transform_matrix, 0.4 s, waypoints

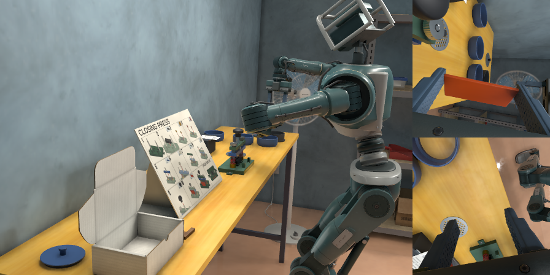R 377 -342 218, 2 14 -99, -99 17 1, 60. L 399 -80 178, 48 -82 -32, -11 -41 90, 89. Base. Camera 3 1763 544, 32 -92 -22, -94 -33 3
right matrix: -0.166 -0.986 0.018 0.377 -0.976 0.167 0.140 -0.342 -0.141 0.005 -0.990 0.218; gripper: 0.060
left matrix: 0.873 -0.113 0.475 0.399 0.394 -0.414 -0.821 -0.080 0.289 0.903 -0.317 0.178; gripper: 0.089
base: 0.000 0.000 0.000

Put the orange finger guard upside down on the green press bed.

right matrix: -0.166 -0.986 0.018 0.377 -0.976 0.167 0.140 -0.341 -0.141 0.006 -0.990 0.218
left matrix: 0.680 -0.073 0.729 0.408 0.463 -0.728 -0.506 -0.068 0.568 0.682 -0.461 0.140; gripper: 0.083
